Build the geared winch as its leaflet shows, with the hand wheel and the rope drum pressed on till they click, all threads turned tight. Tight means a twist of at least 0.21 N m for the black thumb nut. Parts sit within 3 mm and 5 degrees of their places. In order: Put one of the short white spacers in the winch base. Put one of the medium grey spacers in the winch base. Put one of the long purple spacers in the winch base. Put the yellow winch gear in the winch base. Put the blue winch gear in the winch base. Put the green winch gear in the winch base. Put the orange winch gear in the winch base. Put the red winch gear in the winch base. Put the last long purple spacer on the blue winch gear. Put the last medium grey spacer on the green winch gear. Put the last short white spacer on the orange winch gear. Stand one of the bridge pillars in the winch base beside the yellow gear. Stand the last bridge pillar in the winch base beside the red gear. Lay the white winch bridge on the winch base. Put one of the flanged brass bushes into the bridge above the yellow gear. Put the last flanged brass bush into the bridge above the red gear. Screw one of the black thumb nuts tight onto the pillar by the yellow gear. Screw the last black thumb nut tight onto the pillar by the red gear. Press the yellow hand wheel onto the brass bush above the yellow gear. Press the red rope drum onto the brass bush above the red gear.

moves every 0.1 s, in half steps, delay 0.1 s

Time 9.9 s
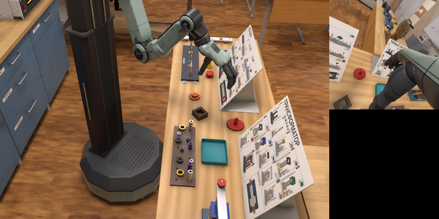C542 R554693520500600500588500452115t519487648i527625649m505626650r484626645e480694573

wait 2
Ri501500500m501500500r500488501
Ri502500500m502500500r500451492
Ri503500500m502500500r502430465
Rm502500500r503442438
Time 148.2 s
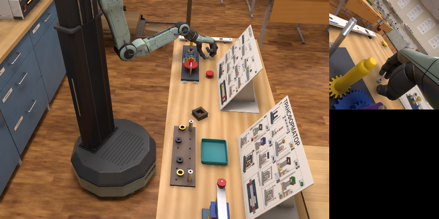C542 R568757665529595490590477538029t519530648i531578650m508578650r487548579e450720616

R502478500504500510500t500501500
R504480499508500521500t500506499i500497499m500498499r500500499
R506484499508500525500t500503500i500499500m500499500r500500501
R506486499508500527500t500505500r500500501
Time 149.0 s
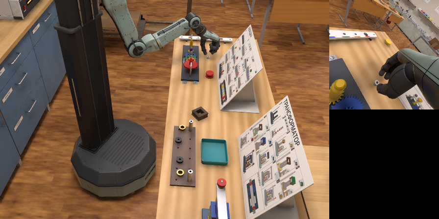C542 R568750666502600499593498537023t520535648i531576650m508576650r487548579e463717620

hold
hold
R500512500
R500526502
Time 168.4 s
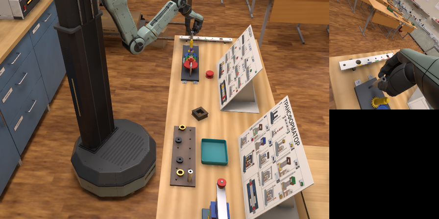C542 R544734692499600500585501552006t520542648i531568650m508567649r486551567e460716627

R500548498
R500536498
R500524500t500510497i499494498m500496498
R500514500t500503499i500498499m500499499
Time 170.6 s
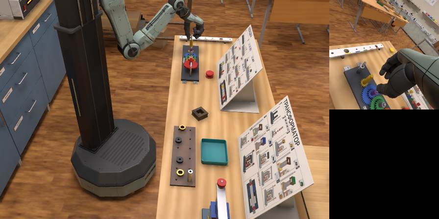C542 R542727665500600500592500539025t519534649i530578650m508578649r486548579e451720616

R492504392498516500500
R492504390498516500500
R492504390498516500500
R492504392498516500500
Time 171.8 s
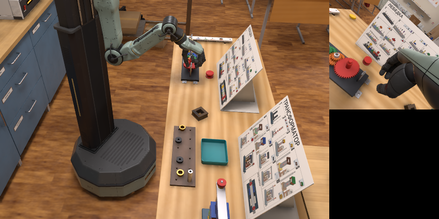C542 R537729596500600501600500505025t519534649i530578650m508578649r486548579e439721608

R494504391498516500500
R494502391498516500500
R492502390498516502500
R492502390498518500500
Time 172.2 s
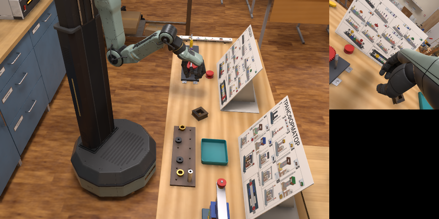C542 R535730569500600501600500492025t519534649i530578650m508578649r486548579e445721603

R492504392498518500500
R492504392498516500500
R494502390498516500500
R494504391496516501500
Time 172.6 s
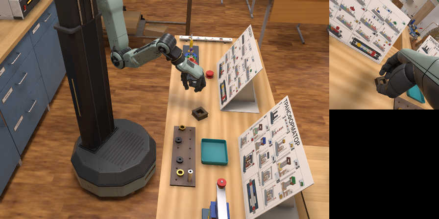C542 R534730548500600501598500481025t519534649i530578650m508578649r486548579e449720597

R492504392496516501500
R492502392498518500500
R492502392498518500500
R492502392498516500500
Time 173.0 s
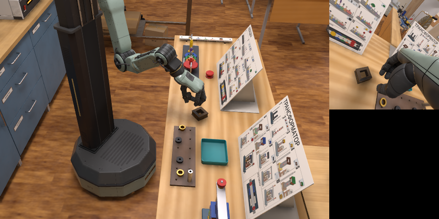C542 R532731522500600501595500467025t519534649i530578650m508578649r486548579e455716583

R492502390498516500500
R492504390498516500500
R492504392498516500500
R492502392498516500500
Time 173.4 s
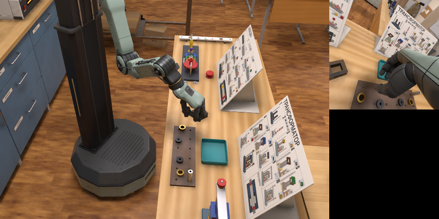C542 R530732497500600501590501457025t519534649i530578650m508578649r486548579e460710569

R494502391498518498500
R494502391496518499500
R492502392496516501500
R492502392498516500500
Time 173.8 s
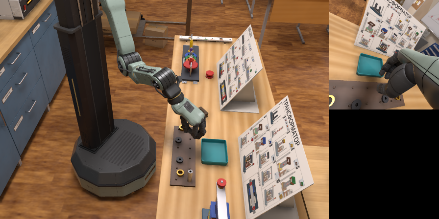C542 R529733474500600501584501446025t519534649i530578650m508578649r486548579e463702555

R492504392498516498500
R493508398496516499500
R494510404496516501500
R497514421498514500500
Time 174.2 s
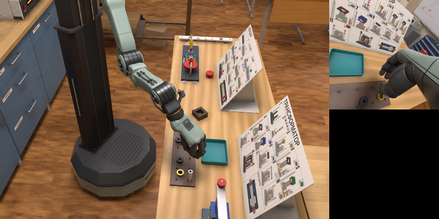C542 R527734450500600501577501436025t519534649i530578650m508578649r486548579e466689541

R496518438498510498500
R498514464496506499500
R500504488
R502500500
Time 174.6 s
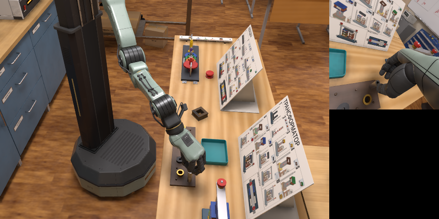C542 R526737439500600501573501432025t519534649i530578650m508578649r486548579e467682535

hold
hold
hold
R502514500
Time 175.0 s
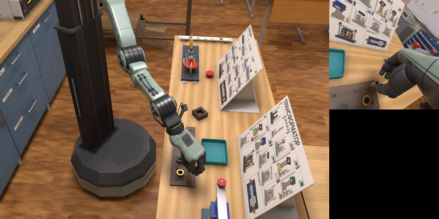C542 R526737439500600500573500431025t519534649i530578650m508578649r486548579e467683535

R502526502
R503532504
R500532502t500503499i500499500m500499500
R500528500t500507499i500496500m500496500
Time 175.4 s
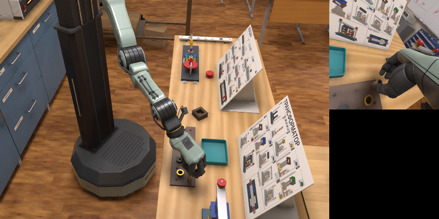C542 R527743439500600500573500431025t519534649i530578650m508578649r486548579e467683536

R500520500
R500510500t500504500i500496500m500496500
Rt500503500i500495500m500496500
Rm500496500
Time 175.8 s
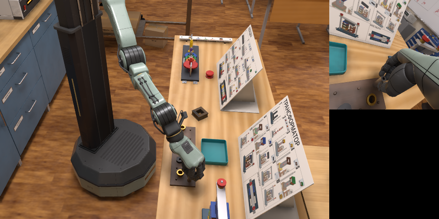C542 R527747439500600500573500431014t519541648i530574650m508574650r486548579e467683535

Rt500499500i500498500m500496500
Ri500501500m500496500
Rm500496500
Rm500495500
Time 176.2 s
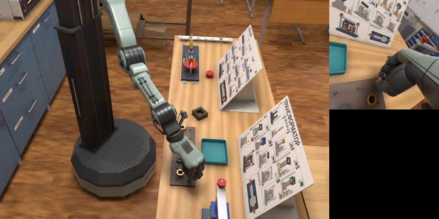C542 R527747439500600500573500431012t519540649i531572650m508569650r486548579e467683535

Rm500495500
R501498504t500502500i500498500m500500499
R501480520t501506499i500496499m500499499r500500498
R503460540500498500500t501508498i500495499m500499499r500500496
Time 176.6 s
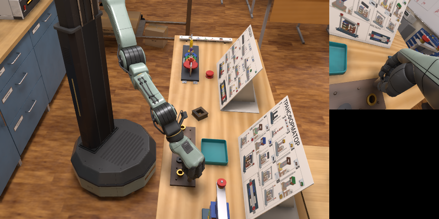C542 R527746440500600500573500431010t519540649i531573650m508564650r486548579e467683536

R504462560500496500500
R504474572502496500500t501507498i499494498m500498499r500500496
R505482582502494502500t501509498i498493498m500497499r500500497
R507484594502494502500t502510497i498492497r500500497
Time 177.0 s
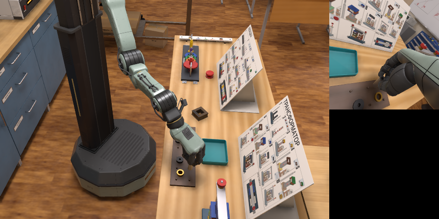C542 R527739452501600499574499433006t519543648i531572650m508564649r486548575e465694546

R507486602502494502500t502512496i498491497m500497498r500501497
R505486607502494500500t503512496r500501497
R505486607502494500500i498489497m499497499r500501497
R507486606502492502500r500501497
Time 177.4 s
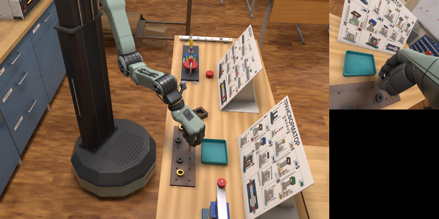C542 R529735476501600499577499436004t519544648i531572650m508561647r486549570e461707565

R507488606502492502500
R507488606502494502500
R507486606504494501500t503512497i498488496r500502499
R507486606502492502500
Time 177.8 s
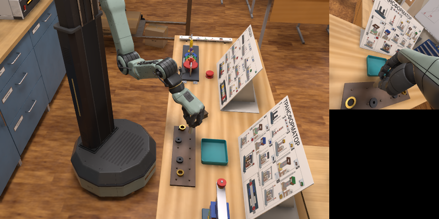C542 R530732497500600498580499440003t519544648i531572651m507560647r486550568e459713575

R507486606502492500500
R507486606502494500500
R507486606502494502500
R507488604502494502500
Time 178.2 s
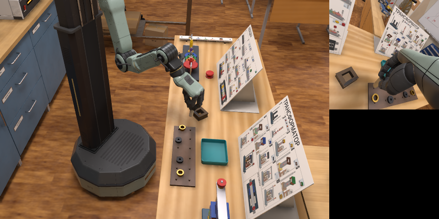C542 R532729520501600499583499444002t518545648i531572651m507560647r486552567e454717588

R507488604502494500500
R507486606502492500500
R507486606502492502500
R505486607502494502500
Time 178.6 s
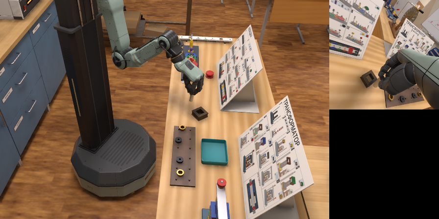C542 R533726546500600499586499448002t518545648i531572651m507560647r486552567e448720600

R507486606502494500500t504512496i497487495m501500500
R507486604502494500500
R507486604502492502500
R507486606502492502500
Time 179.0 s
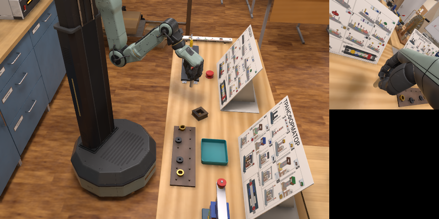C542 R535723569500600499588499452002t519545648i531572650m508560647r486552567e445721605

R507488606504494499500
R507488606504494499500
R507488606502494500500
R509492604502494500500m500501501
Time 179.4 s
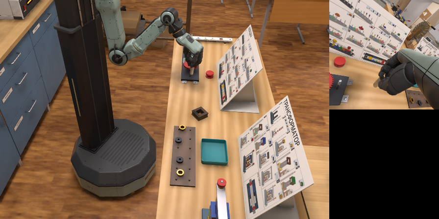C542 R536720590500600499590499456002t519545648i531572650m508560647r486552567e444721608

R507498594502494502500
R506506576502494502500
R503510552
R500506524
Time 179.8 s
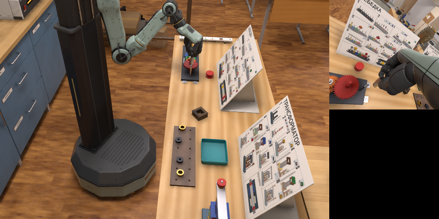C542 R537720610500600499591500459003t519545648i531572650m508560648r486552567e445721610

R501502506502498500500
hold
hold
R498500498504500497500
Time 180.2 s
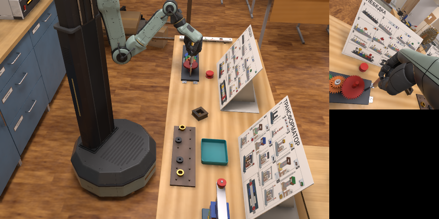C542 R538721613500600500592500460003t519545648i531572650m508560648r486552567e445721610

R495500495511500490500
R493502493514500488500
R495502495511500492500
R498504498
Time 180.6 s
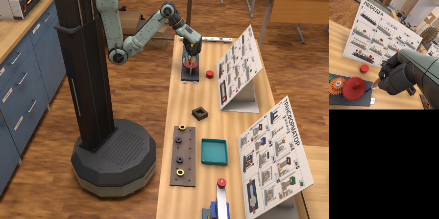C542 R537721613506600507592497460003t519545648i531572650m508560648r486552567e439721609

R500508500
R500510502
R500510500
R500510500
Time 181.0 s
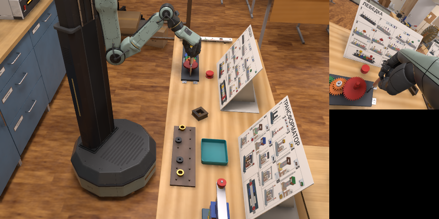C542 R537722613506599508592497460003t519545648i531572650m508560648r486552567e437721609

R500510500
R500508500
Rt505512496i498486495m500501501
R500502500
